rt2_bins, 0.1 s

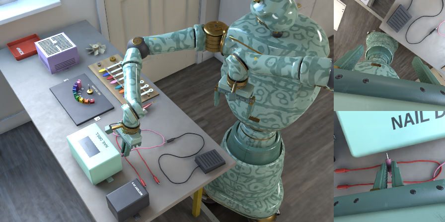R 577 -362 49, 22 -11 -97, -38 -92 1, 10. L 347 -37 266, 0 0 -100, 0 -100 0, 110. Base. Camera 1240 245 1188, -59 -37 -72, -52 85 0

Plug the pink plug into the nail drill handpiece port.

0 130 127 128 128 128 128 255 128 128 128 128 128 128 0 128 128 128
